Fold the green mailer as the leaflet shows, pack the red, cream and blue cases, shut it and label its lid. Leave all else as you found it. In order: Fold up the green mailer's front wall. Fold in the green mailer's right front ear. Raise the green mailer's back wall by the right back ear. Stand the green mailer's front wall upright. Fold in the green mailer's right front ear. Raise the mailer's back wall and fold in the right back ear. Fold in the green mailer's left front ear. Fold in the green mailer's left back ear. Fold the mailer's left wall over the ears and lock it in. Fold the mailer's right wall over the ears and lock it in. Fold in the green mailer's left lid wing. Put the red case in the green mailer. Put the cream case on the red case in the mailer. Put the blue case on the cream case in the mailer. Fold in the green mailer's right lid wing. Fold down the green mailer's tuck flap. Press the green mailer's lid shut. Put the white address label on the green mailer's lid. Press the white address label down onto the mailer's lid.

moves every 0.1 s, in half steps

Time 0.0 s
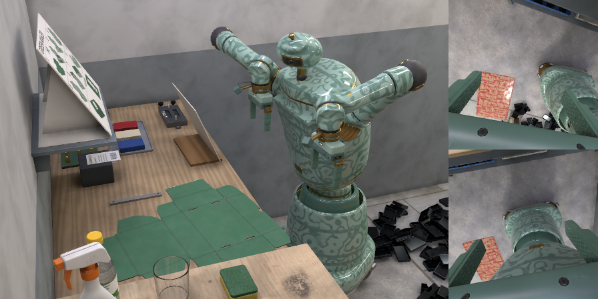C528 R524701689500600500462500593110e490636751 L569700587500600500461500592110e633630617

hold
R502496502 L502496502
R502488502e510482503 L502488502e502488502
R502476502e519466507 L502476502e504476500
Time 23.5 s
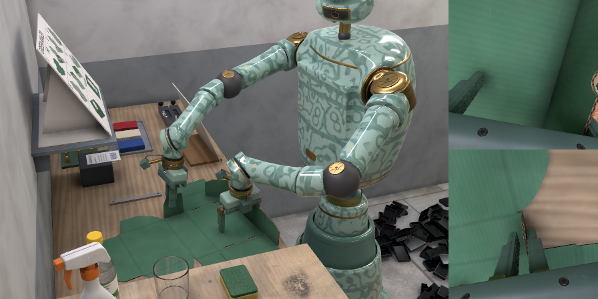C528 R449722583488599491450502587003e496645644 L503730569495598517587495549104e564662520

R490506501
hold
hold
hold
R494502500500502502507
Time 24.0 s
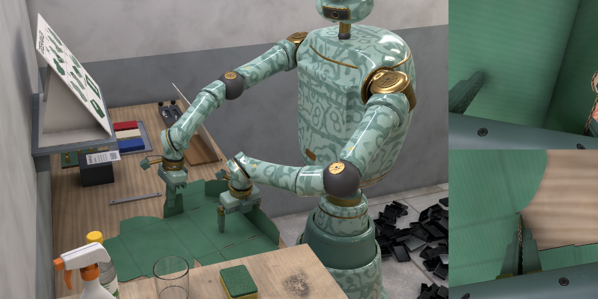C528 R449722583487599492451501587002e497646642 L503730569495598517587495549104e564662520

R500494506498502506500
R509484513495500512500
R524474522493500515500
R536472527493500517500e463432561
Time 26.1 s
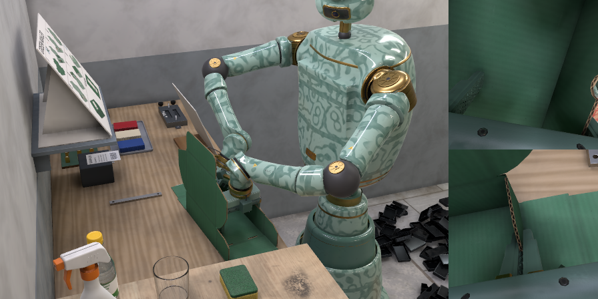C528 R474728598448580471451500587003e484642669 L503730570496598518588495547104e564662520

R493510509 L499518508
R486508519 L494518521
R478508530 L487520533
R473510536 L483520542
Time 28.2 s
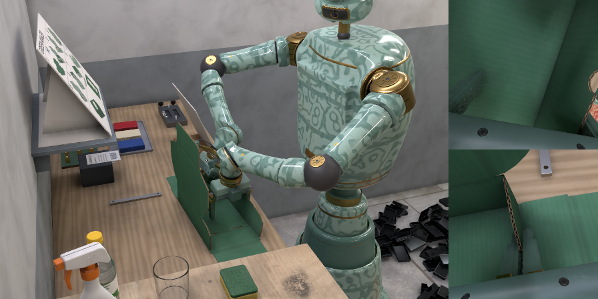C528 R466729613445579474457500590002e483644685 L497728582495598517591498542105e554663530

L551488438500504502480
L556496429498500502500
L556496429498500502460
L551498434
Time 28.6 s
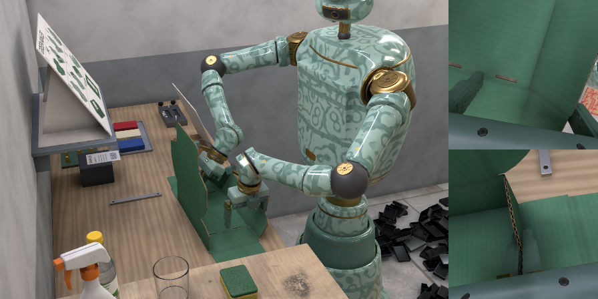C528 R466729613445579474457500590002e483644685 L509726567492598516591500542102e568661516

L535500441498500500460
L494502454494500502460
R500520504502502496500 L456502474490498503475
L436500499490498503500
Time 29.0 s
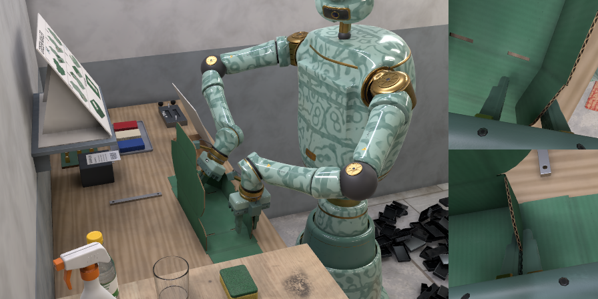C528 R466729613444579474458500591002e483644685 L507727559490599511590504543040e572659513

L438500521490500503500
L454500546494500500500
L470500569502498498479
L481500586509496491500
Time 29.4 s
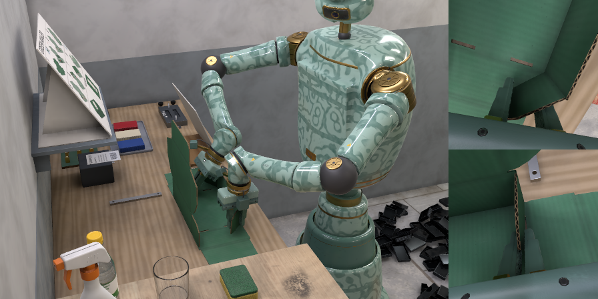C528 R463729616441578479463497593007e483644685 L501727565496600506592501540027e562659520

L487496587513496489490
L494494577515494491490
L495492561513492493490
L502498528508494495491
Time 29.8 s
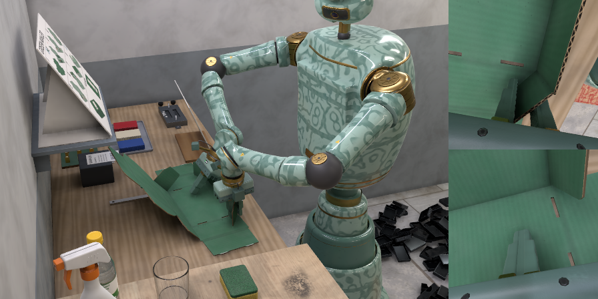C528 R466730614444580476459499591000e483645684 L501727578505599513591490540011e555660527

L501498516
L499498508502496500497
hold
hold
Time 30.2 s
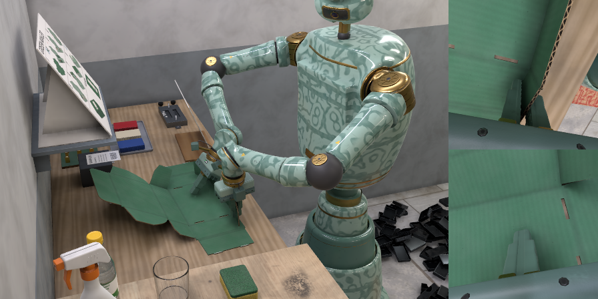C528 R465730614445580475459500591000e483645685 L502727578505599513591490540008e555660527

R500500502500500500500 L500500500500500500500
hold
hold
hold
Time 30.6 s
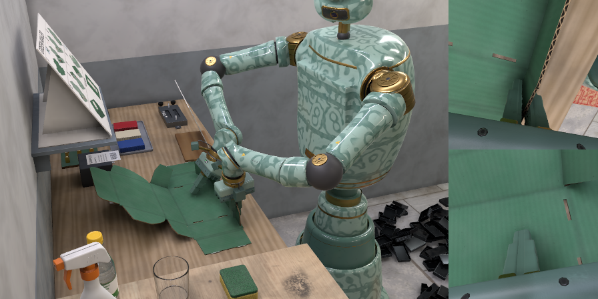C528 R466730614445580475459500591000e483645685 L502727578504599513591491540006e555660527

hold
hold
R489494515502506496500
R478490528503512490500
R475494532505510490500
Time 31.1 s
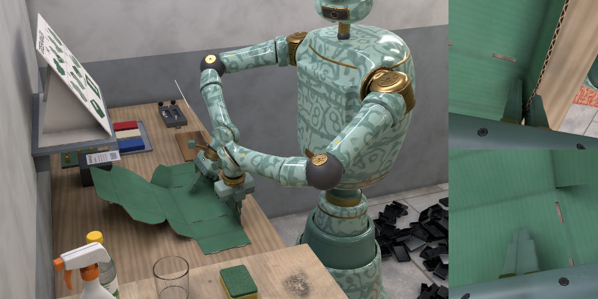C528 R464729616446581478462500592000e482643687 L502727578504599513591491540006e555660527

R478506530503504492500 L500500502
R488518519502500494500e501500508
R497524508e502508496
R502520502 L492500503504506506500
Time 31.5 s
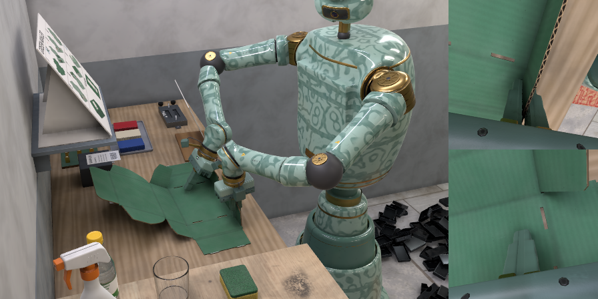C528 R460730621450584481465500594000e482642689 L502727578504599513591491540005e555660527

L482500505509510513524
L470502523507508509500
L457502542504504504540
L450502556502502500523
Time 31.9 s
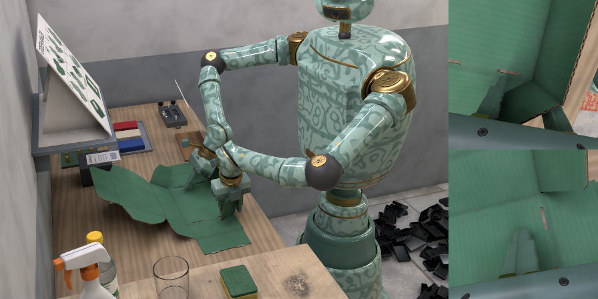C528 R460730621449584481465500594000e482642689 L496727582499598517594495534053e554662530

L447502567502500498522
R496502500500500500500 L514500479498498500500
hold
hold
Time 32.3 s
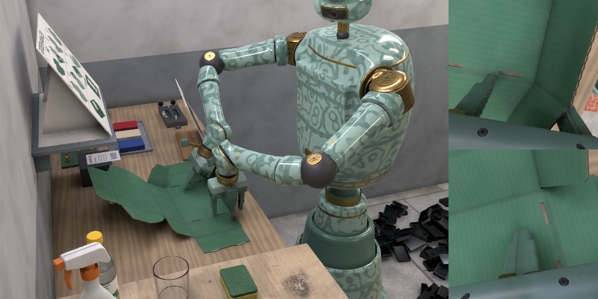C528 R459730621449584481465500594000e482642690 L496727583499598517594495535075e553662531

hold
hold
hold
hold
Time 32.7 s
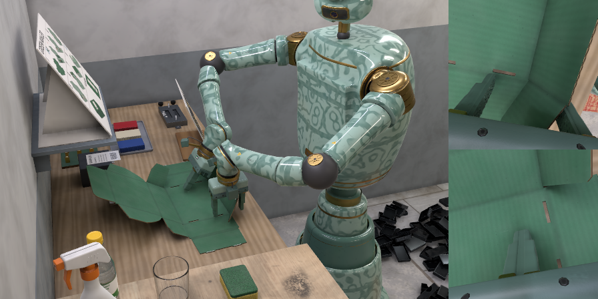C528 R459730621449584481465500594000e482642690 L496727583499599517594495535075e553662531

R502506500507500483500 L500506498502502496500
R502510500511500465500 L500514500503502494500
R502512500513500461500 L500516500504502496500
R502514500511500465500 L500516500
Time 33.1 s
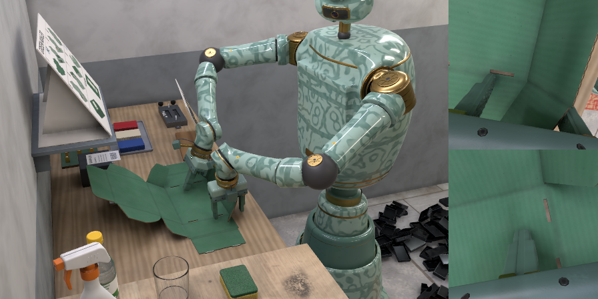C528 R459731621466593487465500594000e482638687 L496729582502598519594491533075e553663532

R502514500506500477500 L500516500
R504514498 L502516500
R513514489500498498500e501502486 L511516493500498498500
R522514478500496500500 L523516484500496496500
